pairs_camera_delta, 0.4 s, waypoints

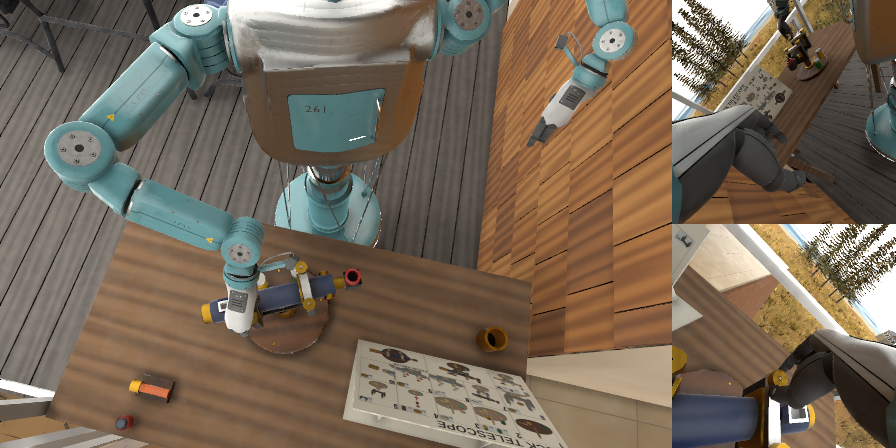R -177 196 870, -3 34 94, -26 90 -34, 10, tips 14 29 124, 15 64 125, 6 44 63. L 461 -210 958, -2 34 94, 56 -77 30, 33, tips 15 -14 124, 15 -80 125, 6 -44 74. Base. Camera 1122, 2 -34 -94

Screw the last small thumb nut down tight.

R: position x=+1 y=+0 z=-1 rotation rx=-1.6 ry=+17.8 rz=+49.2 grip=-10 thumb thumb_x=+3 thumb_y=+13 thumb_z=-4 index index_x=+2 index_y=-14 index_z=-4 middle middle_x=+0 middle_y=+0 middle_z=+1 | L: position x=+0 y=+0 z=+0 grip=+1 thumb thumb_x=+0 thumb_y=+0 thumb_z=+0 index index_x=+0 index_y=+0 index_z=+0 middle middle_x=+0 middle_y=+0 middle_z=+0 | base forward=+0 left=+0 turn_left=+0.0
